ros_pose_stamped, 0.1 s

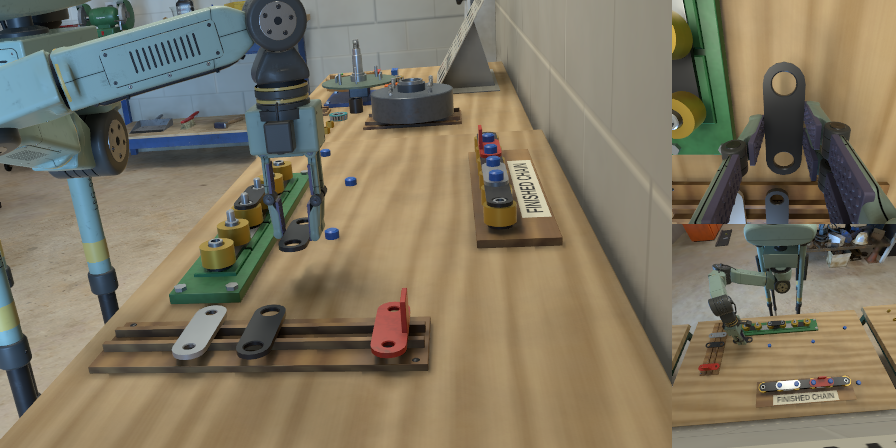R 640 -200 76, 0 -1 -100, 99 11 0, 34. Base. Camera 933 -1031 380, -26 90 -33, 96 25 -9
pose: {position: {x: 0.6400, y: -0.2004, z: 0.0764}, orientation: {x: 0.667, y: 0.745, z: -0.001, w: 0.003}}
gripper: {position: 0.0344}
base: {forward: 0.0000, left: 0.0000, turn_left: 0.000}

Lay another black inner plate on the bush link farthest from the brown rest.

pose: {position: {x: 0.6177, y: -0.1472, z: 0.0825}, orientation: {x: 0.668, y: 0.744, z: 0.000, w: 0.000}}
gripper: {position: 0.0226}
